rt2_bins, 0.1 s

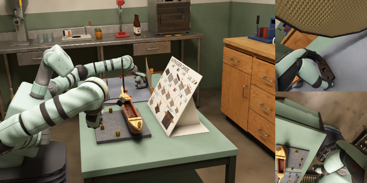R 403 -385 233, 31 93 -20, -43 -5 -90, 20, tips 13 23 105, 20 55 105, 5 56 105. L 731 512 20, 0 0 -100, -96 -28 0, 56, tips 13 -5 104, 20 -74 105, 5 -74 105. Base. Camera 357 -1330 626, 17 93 -32, 98 -20 -5

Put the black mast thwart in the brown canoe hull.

0 128 128 128 128 128 128 191 128 128 128 128 128 128 128 128 128 128 128 130 128 128 128 126 128 127 128 129 129 128 128 129 128 128 128 128
